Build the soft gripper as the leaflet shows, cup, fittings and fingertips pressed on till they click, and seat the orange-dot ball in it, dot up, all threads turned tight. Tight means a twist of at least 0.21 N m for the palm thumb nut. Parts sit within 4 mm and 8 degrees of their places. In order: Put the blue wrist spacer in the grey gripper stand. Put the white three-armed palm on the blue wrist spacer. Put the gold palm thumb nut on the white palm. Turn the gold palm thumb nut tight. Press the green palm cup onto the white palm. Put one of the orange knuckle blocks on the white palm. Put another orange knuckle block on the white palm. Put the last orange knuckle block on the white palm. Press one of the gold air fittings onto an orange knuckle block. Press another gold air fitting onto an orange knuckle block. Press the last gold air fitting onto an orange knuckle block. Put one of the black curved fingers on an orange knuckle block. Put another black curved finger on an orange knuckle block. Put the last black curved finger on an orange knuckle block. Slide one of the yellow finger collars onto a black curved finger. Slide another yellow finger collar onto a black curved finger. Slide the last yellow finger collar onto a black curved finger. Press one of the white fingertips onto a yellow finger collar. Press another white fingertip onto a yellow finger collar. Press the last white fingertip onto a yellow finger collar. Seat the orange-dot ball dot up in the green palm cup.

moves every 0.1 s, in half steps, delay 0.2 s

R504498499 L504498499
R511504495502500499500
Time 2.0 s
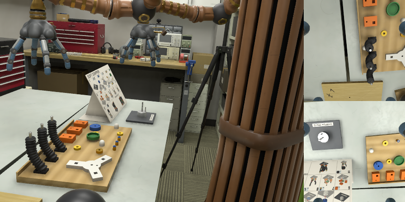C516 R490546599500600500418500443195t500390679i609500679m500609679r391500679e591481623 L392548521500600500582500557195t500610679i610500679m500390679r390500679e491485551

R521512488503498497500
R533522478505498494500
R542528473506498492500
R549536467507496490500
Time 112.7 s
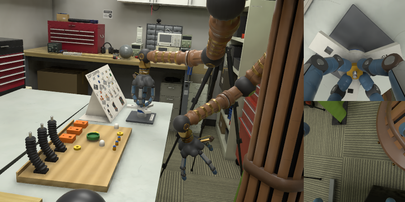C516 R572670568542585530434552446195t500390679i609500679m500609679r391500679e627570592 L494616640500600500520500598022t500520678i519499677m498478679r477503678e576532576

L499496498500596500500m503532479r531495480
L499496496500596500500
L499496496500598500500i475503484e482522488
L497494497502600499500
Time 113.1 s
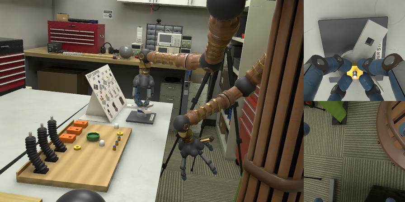C516 R572670568542585530434552446195t500390679i609500679m500609679r391500679e627570593 L494616640500600500582500558022t500520678i519499677m498479678r477503678e574538573

L497494497502600499500
L497496497500600500500e478520488
L497496497500600500500m503531479r530494480
L497494497500600500500
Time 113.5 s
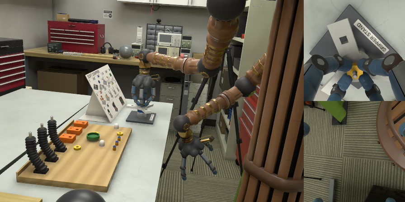C516 R573670568542586530434552446195t500390679i609500679m500609679r391500679e627570593 L494616640500600500597500475022t500521678i519500677m499479678r477503678e572544569

L495494497501600502500e475518486
L496494499502602499500
L496494499502602499500
L496494499502600501500e474516489
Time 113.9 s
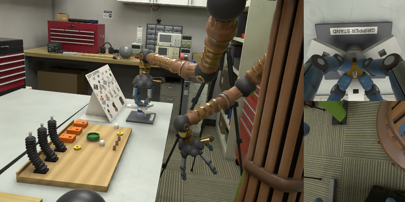C516 R573670568542585530434552446195t500390679i609500679m500609679r391500679e627570593 L495616640500600500552500414022t500521678i520500677m499479678r478502678e568549565

L496494499501576502500
L496494499501536502500i475504484r529493482
Li474506484m505531479
hold
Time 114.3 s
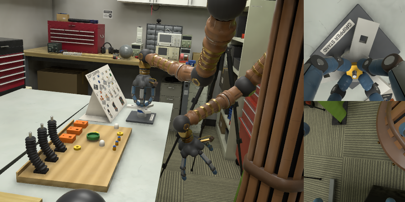C516 R572670568542585530434552446195t500390679i609500679m500609679r391500679e627569592 L494616640500600500484500401021t500520677i520498677m498479678r479503677e564554561

hold
L496494501500514500500i474507483r527491482
L496494501500528500500
L496494501502532501500t500481488i475508484m506530480r527491483
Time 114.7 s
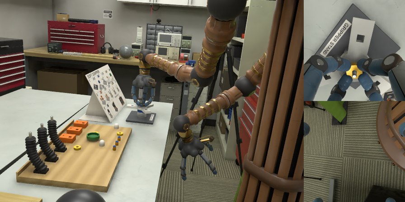C516 R572670568542585530434552446195t500390679i609500679m500609679r391500679e627569592 L494616640500600500480500402021t500520677i520498677m498479678r479503677e563554561

L496494499502532501500
L496494499501532502500
L498494501500532500500
L498494501502534499500i473508483m505532479
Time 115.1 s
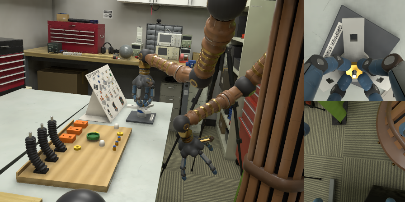C516 R572670568542585530434552446195t500390679i609500679m500609679r391500679e627569592 L494616640500600500458500409021t500520677i521499677m499479678r479502677e561555560

L498494501502534501500e492500502
L498494499502532501500
L498494501500530500500
L498494501500520500500
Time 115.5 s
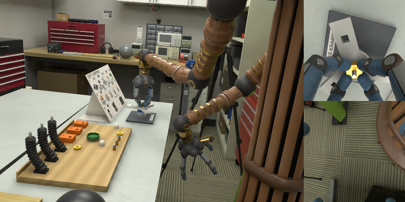C516 R572670568542585530434552446195t500390679i609500679m500609679r391500679e627570592 L494616640500600500437500423021t500520677i521499677m499479678r480502677e560556559

Lt500480488i473509483m507532479r526491484
hold
L498494501
hold
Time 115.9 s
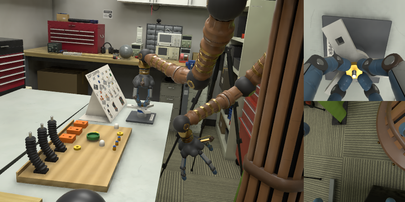C516 R572670568542585530434552446195t500390679i609500679m500609679r391500679e627570592 L494616640500600500426500432021t500520677i521499677m498479678r480501677e559557559

L498494501502504501500t500481488i473510483m508532478
L498494501502516501500
L498494501500530500500
L498494501500534500500r524492484
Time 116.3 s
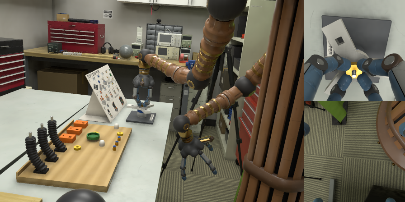C516 R572670568542585530434552446195t500390679i609500679m500609679r391500679e627570592 L494616640500600500426500433021t500520677i521499678m499479678r480501677e559557558

L498494501502534501500
L498494499502536501500
L498494501500534500500i472511482m510532478r524490485
L498494501500520500500t500481488i472513481
